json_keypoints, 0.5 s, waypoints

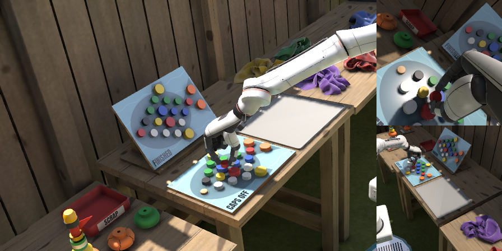R 510 517 891, 1 -1 -100, 88 47 0, 12, tips 21 43 176, 22 89 178, 10 64 89, -14 60 80, -31 59 72. Base. Camera -575 1289 1764, 75 -46 -47, -58 -80 -16
{"arm": {"points": [508.4, 518.5, 1011.2, 495.6, 509.4, 891.2, 523.6, 524.4, 891.3], "thumb": [21.4, 43.2, 176.3], "index": [22.2, 88.9, 177.6], "middle": [9.6, 63.7, 89.3], "ring": [-14.0, 60.3, 79.8], "little": [-31.1, 59.5, 72.5]}, "base": [0.0, 0.0, 0.000]}

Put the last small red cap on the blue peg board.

{"arm": {"points": [488.3, 624.4, 1003.6, 481.9, 618.2, 883.5, 497.8, 630.4, 883.7], "thumb": [22.1, 54.6, 173.4], "index": [23.6, 78.1, 174.7], "middle": [9.6, 63.2, 89.6], "ring": [-14.4, 59.8, 79.9], "little": [-30.2, 58.6, 72.9]}, "base": [0.1, -0.1, 0.000]}
